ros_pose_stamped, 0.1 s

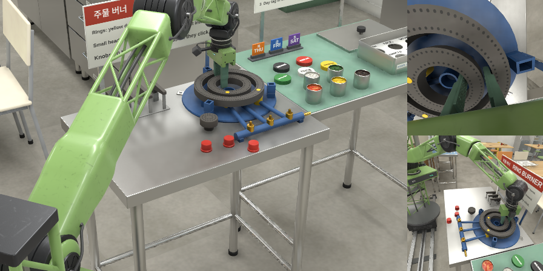R 1125 3 828, -1 -1 -100, 68 73 -1, 33. Base. Camera -737 -646 1842, 80 30 -52, 36 -93 0
pose: {position: {x: 1.1246, y: 0.0032, z: 0.8284}, orientation: {x: -0.365, y: -0.931, z: 0.004, w: 0.002}}
gripper: {position: 0.0333}
base: {forward: 0.0000, left: 0.0000, turn_left: 0.000}

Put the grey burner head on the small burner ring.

pose: {position: {x: 1.1220, y: 0.0024, z: 0.8565}, orientation: {x: -0.373, y: -0.928, z: 0.004, w: 0.002}}
base: {forward: 0.0001, left: -0.0001, turn_left: 0.000}
